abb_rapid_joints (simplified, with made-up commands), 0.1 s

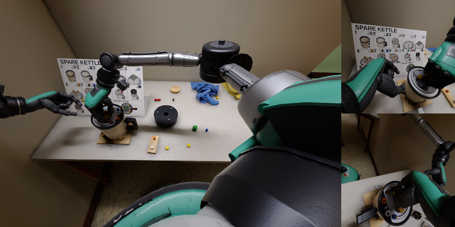R joints 85 28 -91 81 113 -59 -53, 485 14 170, 0 0 -100, -13 99 0, 5, tips 15 32 124, 17 59 125, 7 45 70, -10 42 61, -21 40 56. L joints 59 38 -54 67 110 -60 -7, 575 109 182, -34 -62 -70, -87 49 -1, 22, tips 15 -21 124, 15 -72 125, 6 -43 74, -10 -40 66, -21 -39 60. Torso joints 316. Base. Head -32 48. Camera 91 -41 567, 52 -35 -77, -53 -85 3
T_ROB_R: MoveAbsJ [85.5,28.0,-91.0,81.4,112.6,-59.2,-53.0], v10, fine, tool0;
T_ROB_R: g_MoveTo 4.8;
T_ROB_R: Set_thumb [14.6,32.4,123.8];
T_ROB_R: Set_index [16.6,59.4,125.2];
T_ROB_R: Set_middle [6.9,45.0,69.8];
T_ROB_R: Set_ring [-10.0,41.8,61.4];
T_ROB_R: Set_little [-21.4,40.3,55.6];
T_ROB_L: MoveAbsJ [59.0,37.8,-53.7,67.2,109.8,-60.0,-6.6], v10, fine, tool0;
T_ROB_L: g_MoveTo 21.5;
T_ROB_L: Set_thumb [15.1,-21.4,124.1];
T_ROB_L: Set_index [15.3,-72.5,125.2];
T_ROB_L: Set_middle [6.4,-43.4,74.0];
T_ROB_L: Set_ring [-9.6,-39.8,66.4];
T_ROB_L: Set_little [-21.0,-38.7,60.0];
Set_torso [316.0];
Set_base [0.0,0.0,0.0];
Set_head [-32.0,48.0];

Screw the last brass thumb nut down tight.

T_ROB_R: MoveAbsJ [85.5,28.1,-91.0,81.4,112.5,-59.2,-52.9], v10, fine, tool0;
T_ROB_R: g_MoveTo 7.6;
T_ROB_R: Set_thumb [17.6,29.4,123.8];
T_ROB_R: Set_index [15.6,63.3,125.2];
T_ROB_R: Set_middle [6.9,45.0,68.9];
T_ROB_R: Set_ring [-10.1,41.8,61.5];
T_ROB_R: Set_little [-21.0,40.4,55.6];
T_ROB_L: g_MoveTo 21.7;
T_ROB_L: Set_thumb [15.6,-21.4,124.1];
T_ROB_L: Set_index [15.2,-72.4,125.2];
T_ROB_L: Set_middle [6.4,-43.6,73.7];
T_ROB_L: Set_ring [-9.7,-39.7,66.4];
T_ROB_L: Set_little [-20.7,-38.7,60.0];
Set_base [0.1,0.0,0.0];
